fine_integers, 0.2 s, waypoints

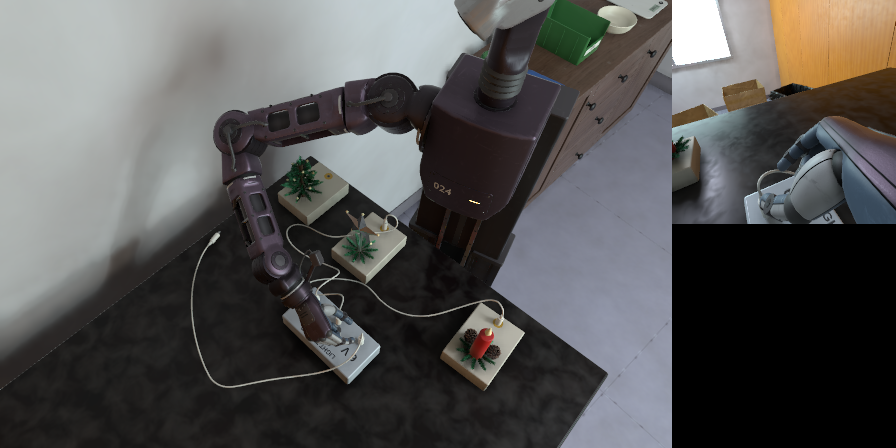R 363 -91 1109, -41 62 -67, 82 57 2, 15, tips 13 20 104, 13 59 105, 6 37 62, -8 34 55, -18 33 50. Base. Camera 735 93 2071, -50 -28 -82, -50 87 0
36324,-9076,110926,-10895,-20940,-5066,1521,1307,1986,10431,1293,5862,10543,561,3672,6205,-823,3415,5540,-1800,3308,5014,0,0,0

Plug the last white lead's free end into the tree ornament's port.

37312,-10636,112285,-12238,-20159,-4902,1519,1317,1986,10433,1256,5930,10550,559,3678,6221,-826,3423,5538,-1755,3288,5040,-7,10,1
